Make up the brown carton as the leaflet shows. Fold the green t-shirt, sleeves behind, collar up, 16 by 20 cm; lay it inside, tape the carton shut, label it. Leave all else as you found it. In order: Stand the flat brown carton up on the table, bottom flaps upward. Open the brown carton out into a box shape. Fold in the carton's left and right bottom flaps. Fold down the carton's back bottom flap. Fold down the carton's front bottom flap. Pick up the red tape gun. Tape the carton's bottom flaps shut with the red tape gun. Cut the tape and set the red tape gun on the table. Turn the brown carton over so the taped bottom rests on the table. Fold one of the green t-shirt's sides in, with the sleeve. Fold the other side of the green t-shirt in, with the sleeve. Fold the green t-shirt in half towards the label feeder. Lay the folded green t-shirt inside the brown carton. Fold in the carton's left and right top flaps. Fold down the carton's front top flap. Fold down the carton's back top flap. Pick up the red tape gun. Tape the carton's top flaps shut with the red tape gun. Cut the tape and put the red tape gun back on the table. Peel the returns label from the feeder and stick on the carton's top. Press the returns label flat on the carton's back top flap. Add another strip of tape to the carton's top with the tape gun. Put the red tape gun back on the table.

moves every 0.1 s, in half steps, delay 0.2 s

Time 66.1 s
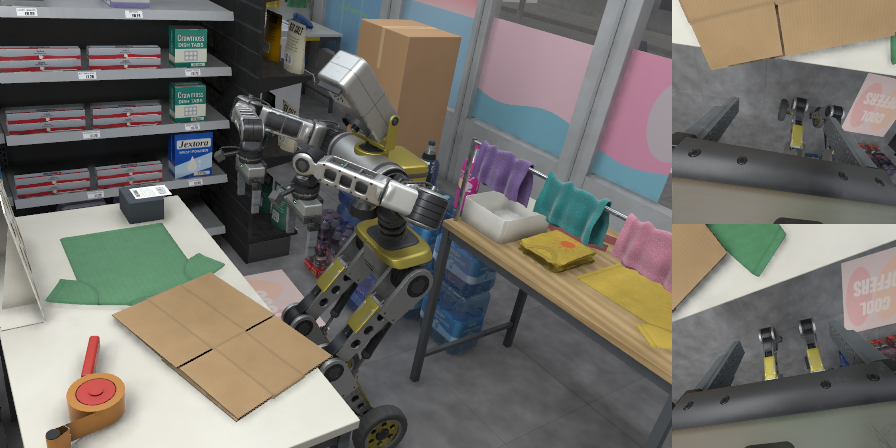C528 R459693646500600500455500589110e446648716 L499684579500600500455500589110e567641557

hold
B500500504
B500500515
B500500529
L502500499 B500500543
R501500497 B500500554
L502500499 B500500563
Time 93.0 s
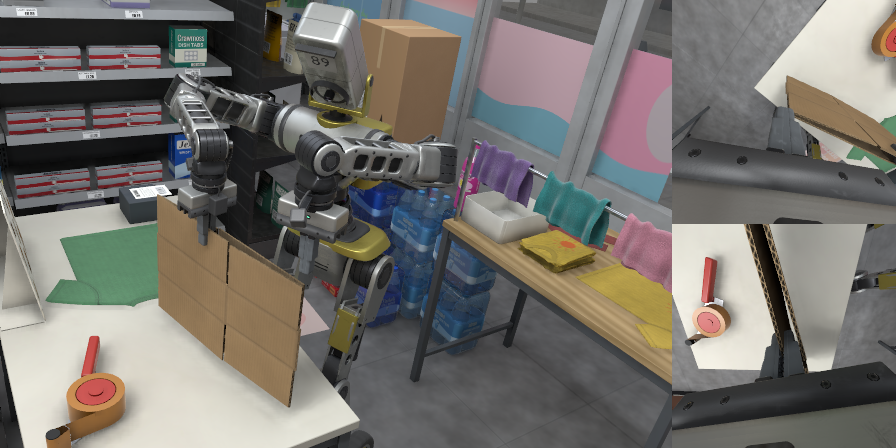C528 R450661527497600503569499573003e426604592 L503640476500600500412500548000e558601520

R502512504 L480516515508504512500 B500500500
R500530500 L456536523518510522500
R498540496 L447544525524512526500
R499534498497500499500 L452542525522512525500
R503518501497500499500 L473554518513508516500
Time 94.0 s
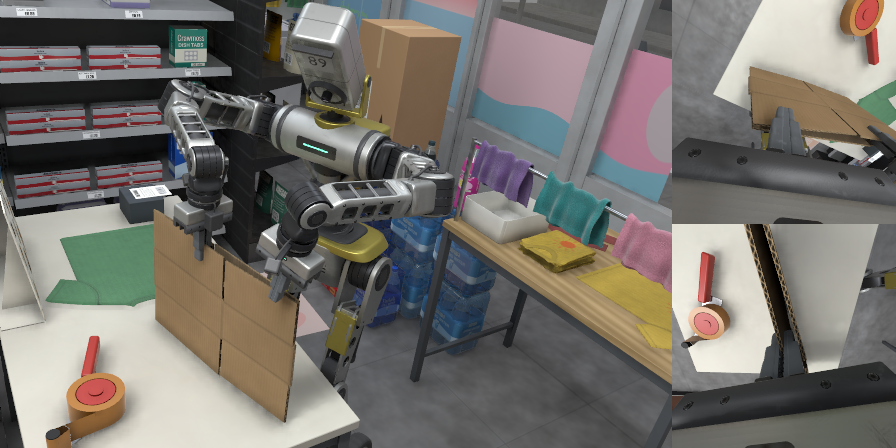C528 R450669526497600502569500573003e424607592 L491663482481597518419474553000e560616515

L501544502
hold
hold
hold
hold
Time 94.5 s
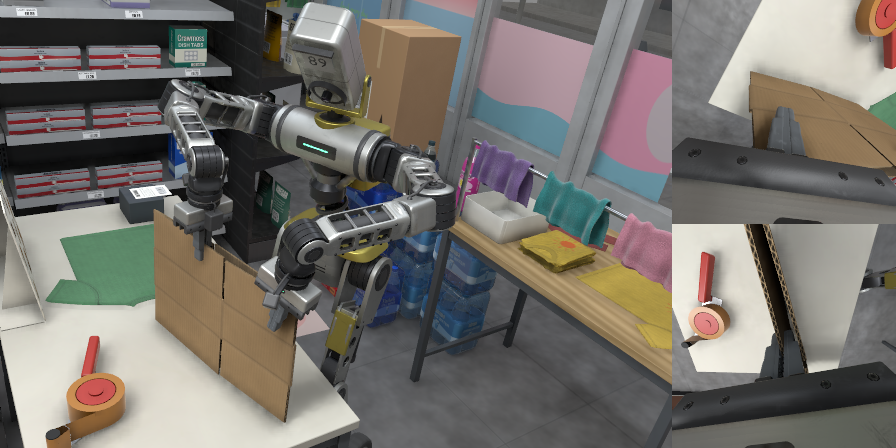C528 R450669526497600502569500573003e424607592 L492675483481597518419474553000e561619514

hold
L510500511500498500500
L523502522501498502500
R500498500 L529502530
L529500535504500503500
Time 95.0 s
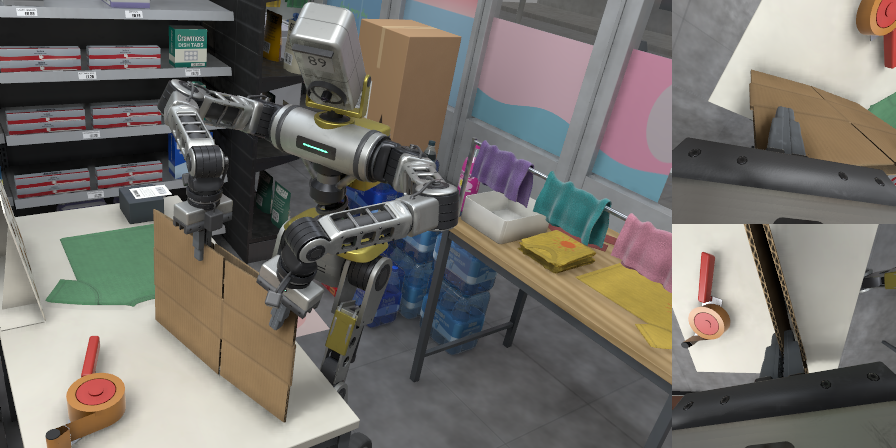C528 R449669526498600502569500573003e424607592 L494676485481596518419474553000e565619515

L530500545504500503500
L533500555504500503500
L531500565505500504500
L528500571506500504500e554498517
L520500578506500504500
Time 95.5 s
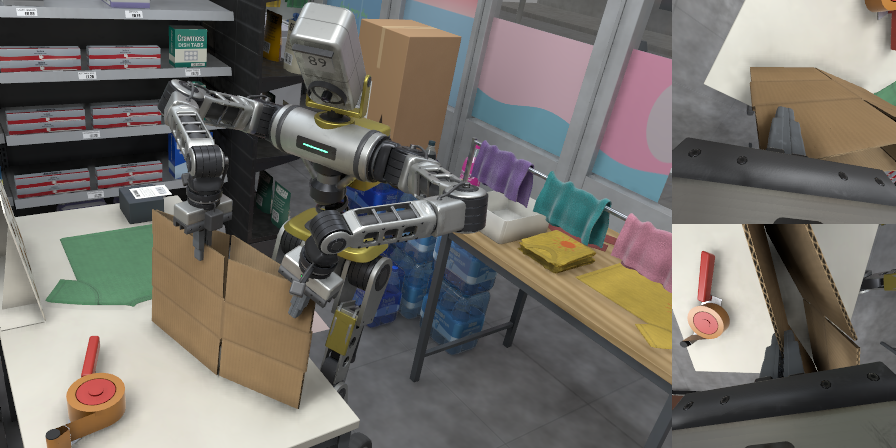C528 R450669526498600502568500574003e424607592 L502676498477595520420470552000e580620517

L511500582507502505500
L504500586507502505500
L498500580505500504500
L496500549504500503500
hold
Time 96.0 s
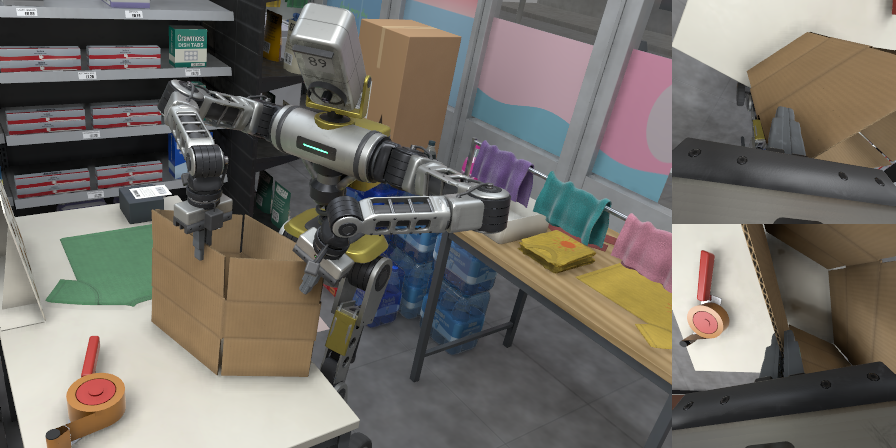C528 R450668526498600502568500574003e424608592 L504676520473593524421464550000e590621521

hold
hold
L491498534504502503500
L479498565506502504500
L470500574e478490491
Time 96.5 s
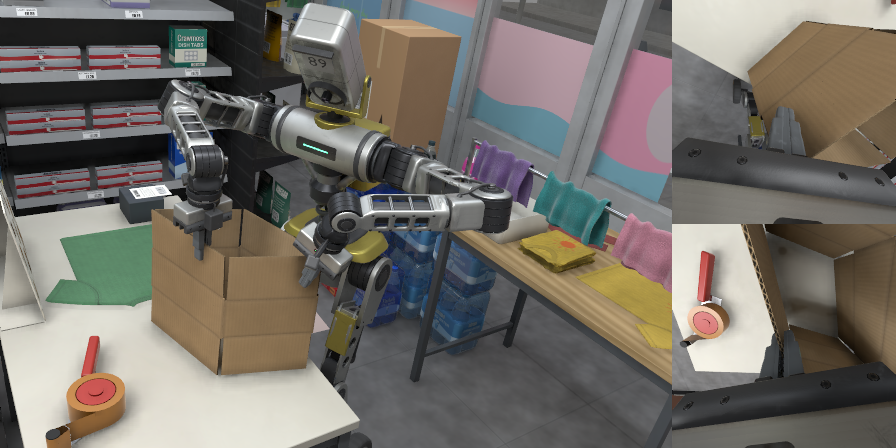C528 R450668526498600502568500574003e424608592 L503676525472592526422462550000e590621521

L464500570e464486487
L455500566e453484484
L450500560501500502500e443482485
R499500498498504501500 L448500552
L452500543
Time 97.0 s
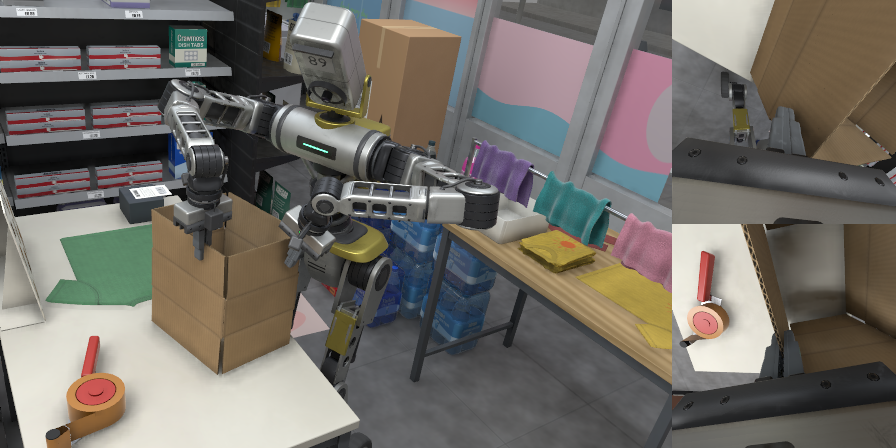C528 R449669526498600503568499574003e424607592 L492676543471592528423461550000e579617518

L470500524
hold
hold
hold
L523500479
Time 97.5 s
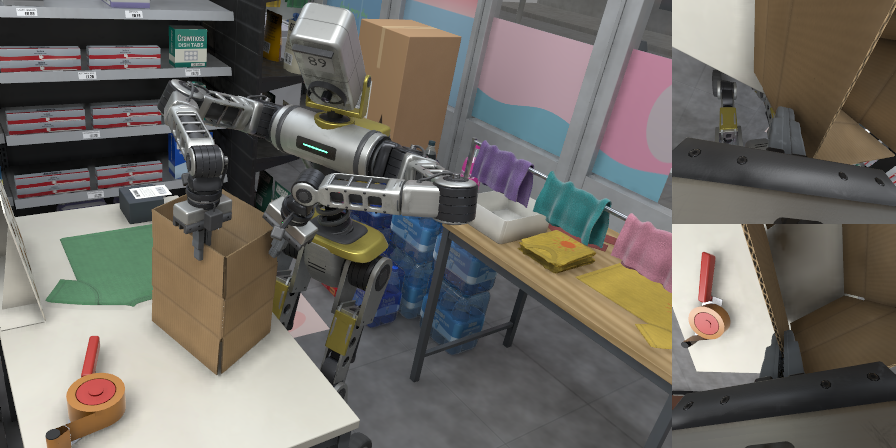C528 R449669526497600502568500573003e424607592 L486676549471591528423460549000e571616516

L546500458
L559500440
L557500435
L536500457
Le512496505
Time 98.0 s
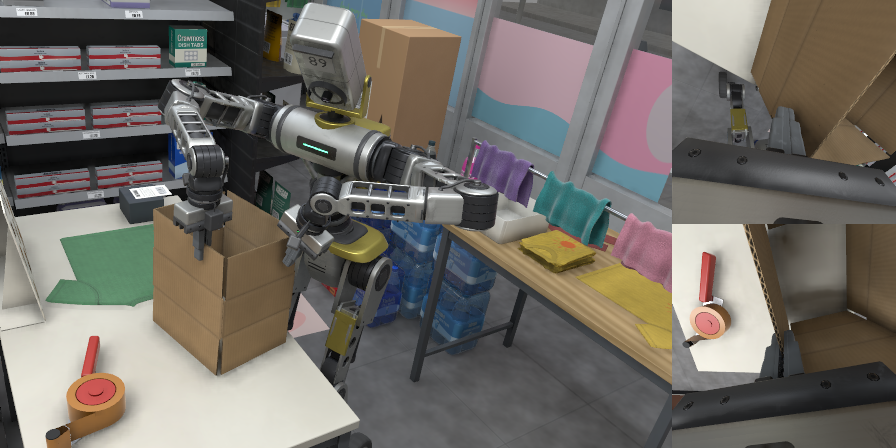C528 R449669526497600502569501572003e424607592 L497676538471591528423460549000e585620519

hold
hold
hold
L500500500
L486500516
L463500546
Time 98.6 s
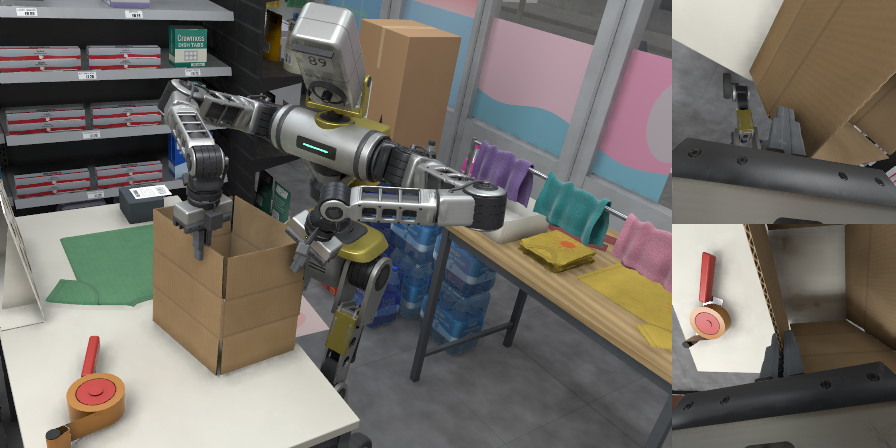C528 R449669526497600502569500573003e424607592 L499676536471591528423460549000e587620520

L443500563
L433500562501500502500e419480483
L433500553
L437500539
L440498528
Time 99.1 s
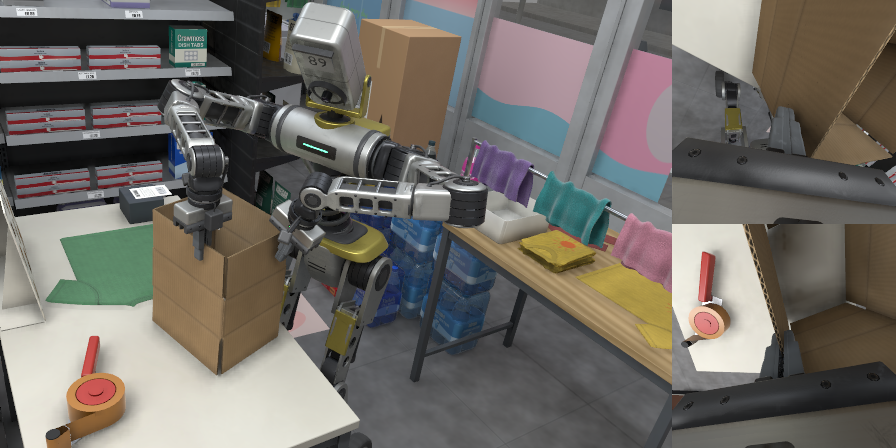C528 R449669526497600502568500573003e424607592 L486676548471591528423460550000e569615516

L443498520
L455500514
L479500506
hold
hold
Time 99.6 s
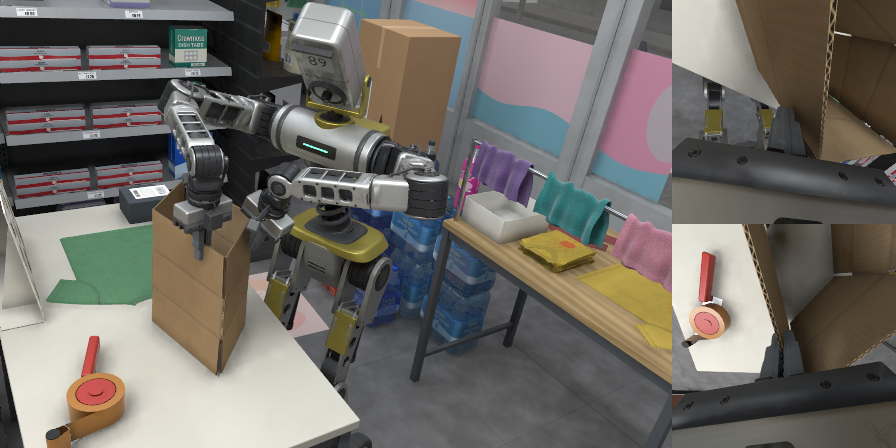C528 R449669526497600502568500573003e424607592 L472676554471591528423460549000e555615515

hold
hold
L521500494
L560500481e564502501
L585500463e593504506
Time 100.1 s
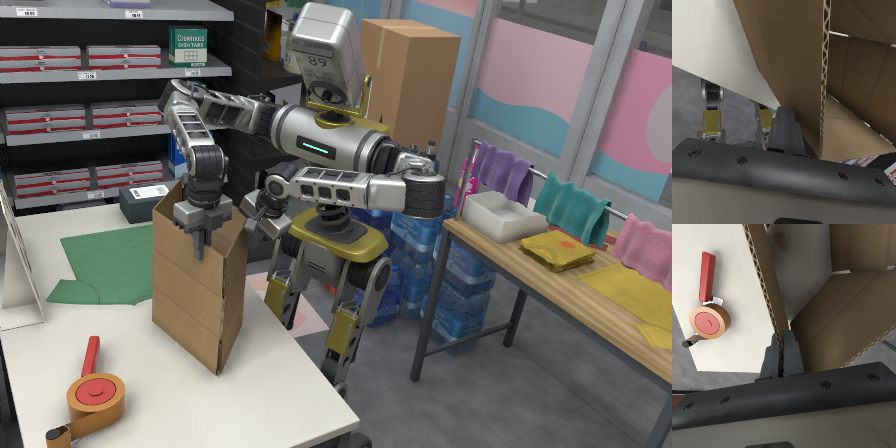C528 R449669526497600502569501573003e424607592 L473675554470591529423459549000e557615515

L586500453
L579502444
L571502432
L552502444
L525500474
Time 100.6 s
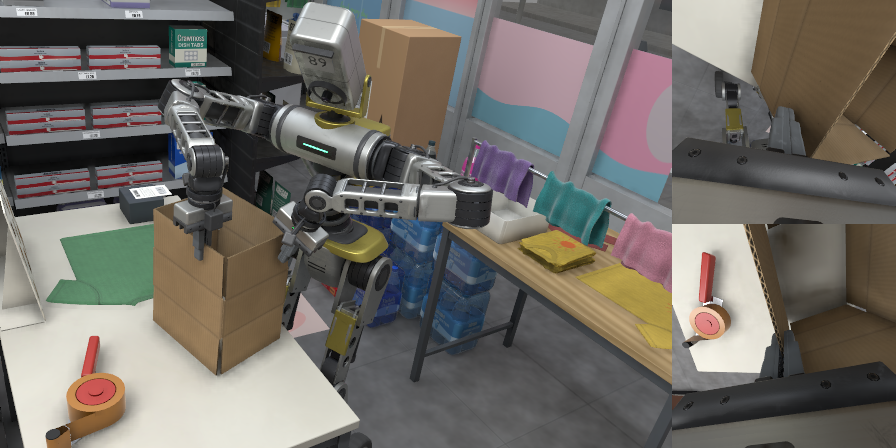C528 R449669526497600502569500572003e424607592 L495675540470591528423459549000e583619519

hold
hold
hold
R499498498500502500500 L504498482504488495500
R498498496 L507494465508476494500
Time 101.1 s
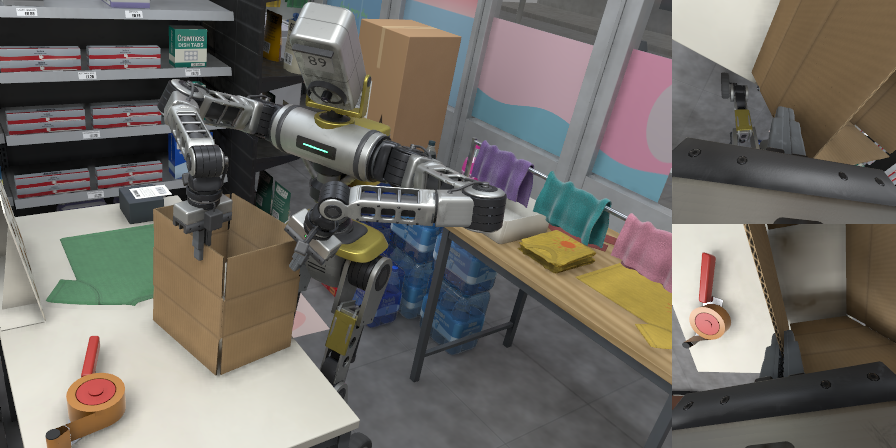C528 R449669526497600502569500572003e424607592 L498675537470591529423459549000e587620520

R498498496502504499500 L508492458510472493500
R498498496502504499500 L508492458512472492500
R498498496500504500500 L508494458512472492500e506494504
R496498497500504500500 L507494461510472493500
R496498497500504500500 L496492471512472492500
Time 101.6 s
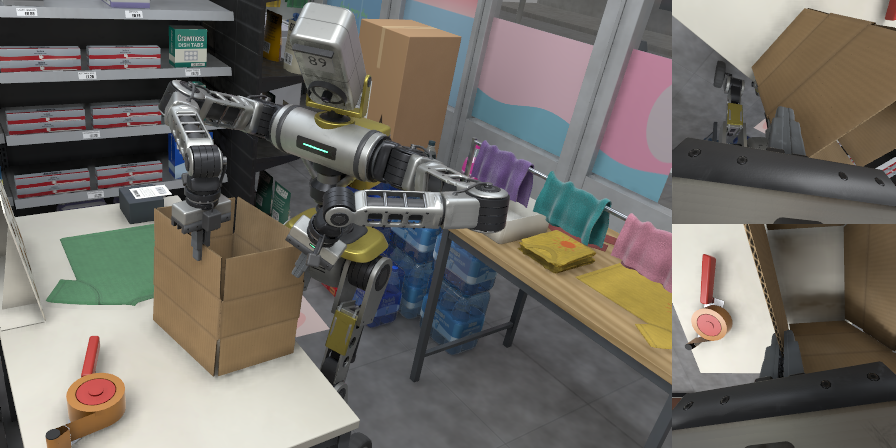C528 R449668525498600502571500570003e425608591 L500674526469590530411462525000e588620521

R496500497502506499500 L485494480512472489500
L479494486511472487500
R497500499500504500500 L477494487511472487500
R498500496500504500500 L479494486511472487500
R498500496501506502500 L479494486511472487500
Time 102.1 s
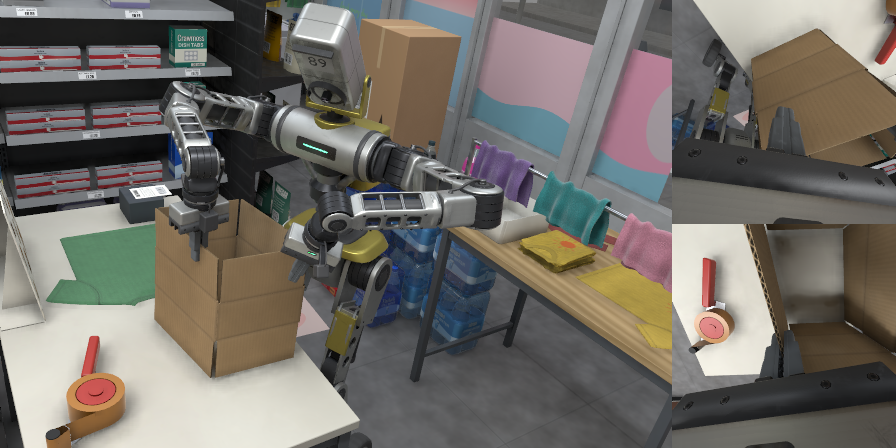C528 R448668524498600503574500567003e425608591 L497672520470590532405470495000e583618519

R499500498 L479494486511472487500
R497500499500504500500 L480494488512472489500
R496500497500506500500 L480494488512472489500e473486496
R496500497 L477494487511472487500
R497500499500504500500 L477492487511472487500
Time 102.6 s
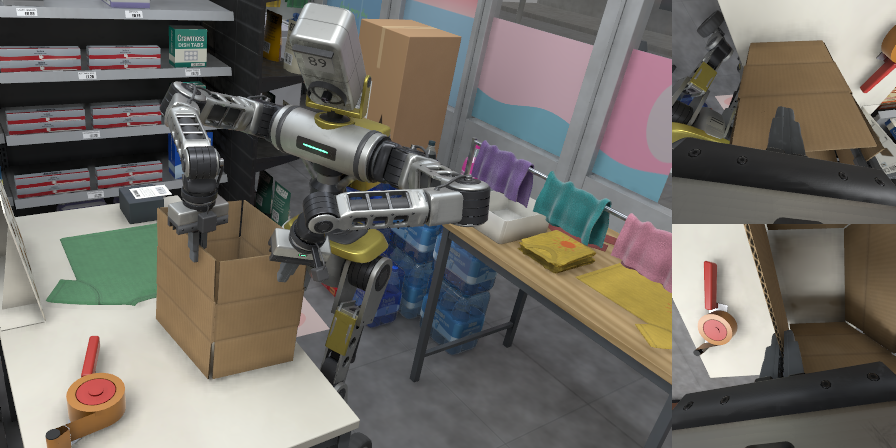C528 R447668524498600503577500563003e425608590 L491670516472589535407483467000e576616517

R497500499500506500500 L479492486511472487500
R497500499 L479494486511472487500
R499500498502504499500 L480494488511474490500
R499502498 L487496493506484495500
R500504500
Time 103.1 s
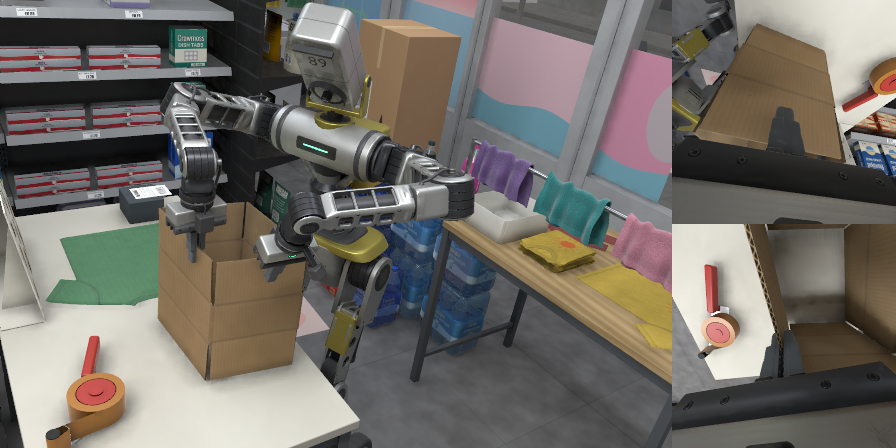C528 R447669523498600503580500560003e426608590 L485668513472589537418499443000e568614516

hold
R500502500501500502500
R500500500
hold
R500500500500500500533
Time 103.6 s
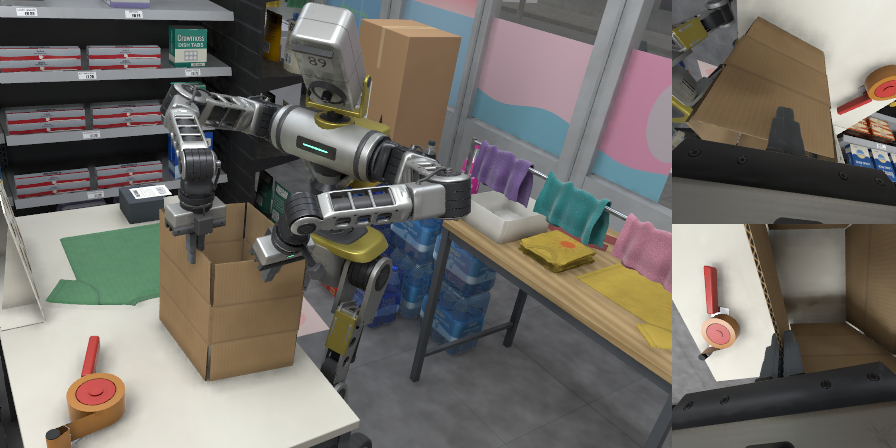C528 R447669523498600503580500560003e426609590 L485668512472589537420500441000e568614516

hold
R499500503
hold
R498494501
R498472501
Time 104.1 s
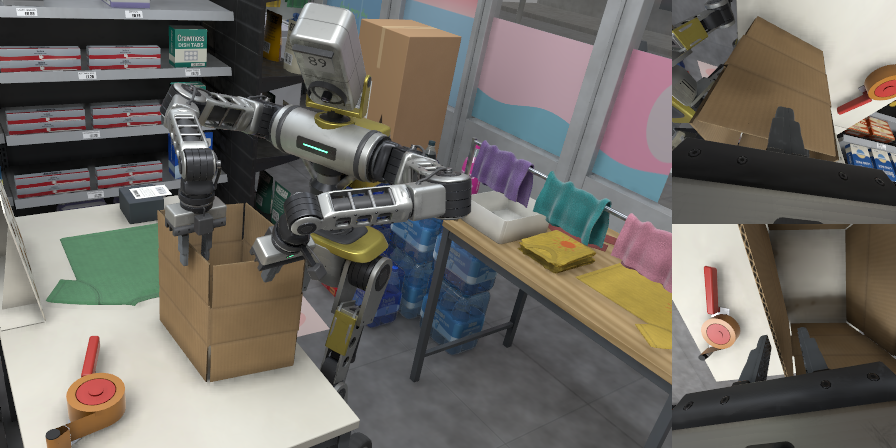C528 R446669523498600503580500560036e425609590 L485668512472589537419500441000e568614516

R497448504
R498436505
R498440505
R499464503
R500488500
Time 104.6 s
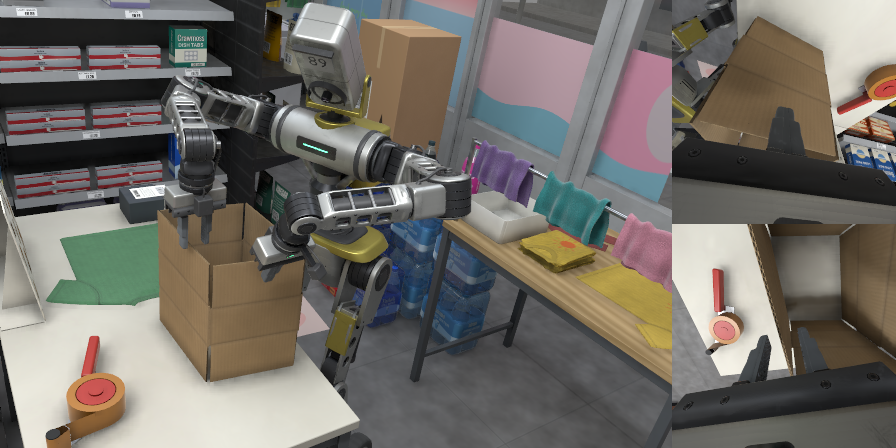C528 R446656524498600503580500560036e426603592 L485668512472589537419500441000e568614516

hold
R500500500
R498500505497500499494
R493498535493500495500
R489496566486500491490 L500500500
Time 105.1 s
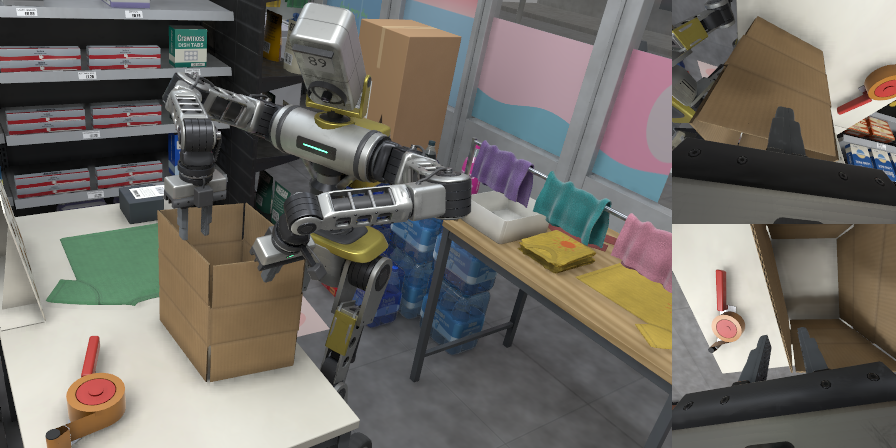C528 R446655525498600502580500560034e426602593 L485668512472589537419500441000e568614516

R487494581483500489500e421480592
R487494581485500488494
R489494580486500487500
R487494581485500488494
R487494581485500488500
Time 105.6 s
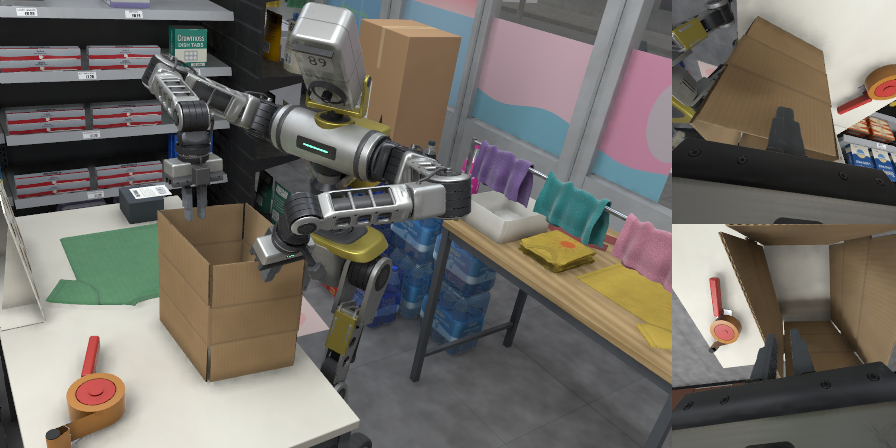C528 R442654545508599488580500560018e406599616 L485668512472588537419500441000e568614516

R487494581486500489496
R487494581486500489500
R489494580485500488494
R487494581486500487500
R488500573487500489500
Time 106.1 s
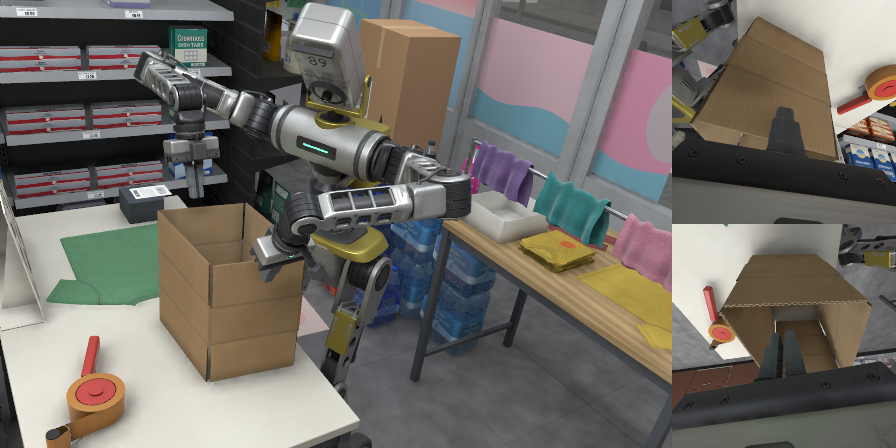C528 R439652567519594473580501559000e395606646 L485668512472588537419500441000e568614516

R492530547489500492500
R496562518492500493500
R496578505495500494500e498534530
R495574503495500496500e499528521
R497544504496500497500e500518513
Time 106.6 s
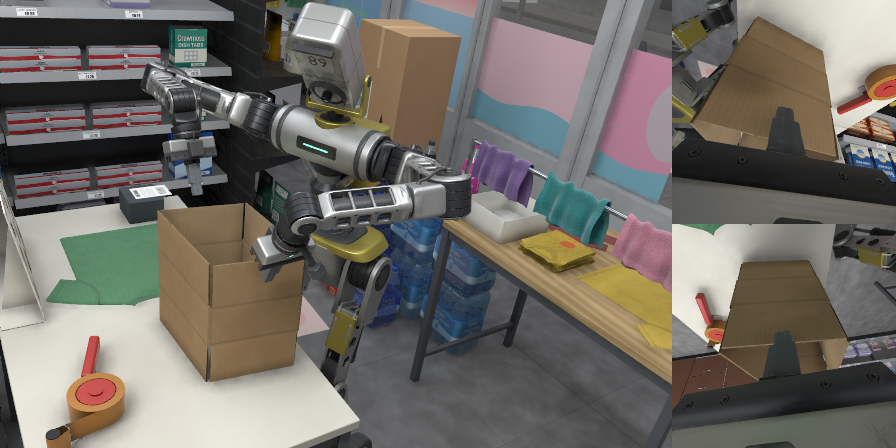C528 R437663578527589464581500559000e393618664 L485668512472588537419500441000e568614516

Re501506506
R500502500
hold
R498500496500502500500 L501500502500502500500
R492502484500512500500 L511502512500512500500
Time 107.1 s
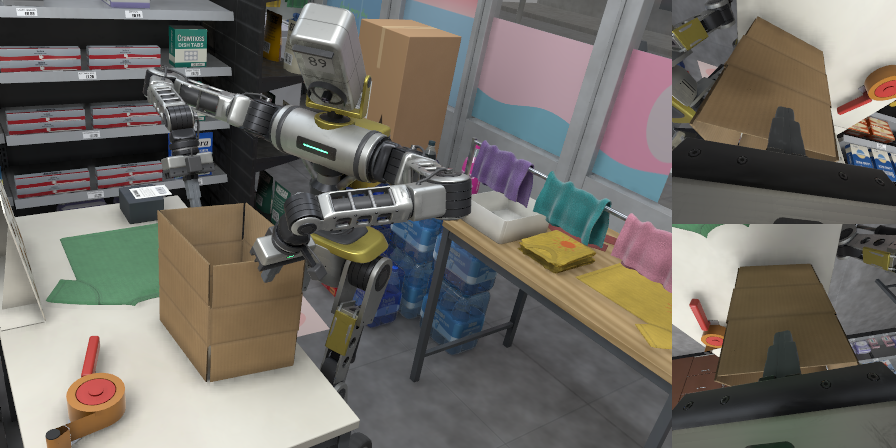C528 R436668578528588462581500559000e393621666 L485668512472589537419500441000e568614516

R487504471500522500500 L523504522502522499500
R483504464500526500500 L527506527502526499500
R483504466500526500500 L525506527500526500500
R492502475 L513502520
R502500486 L498500514
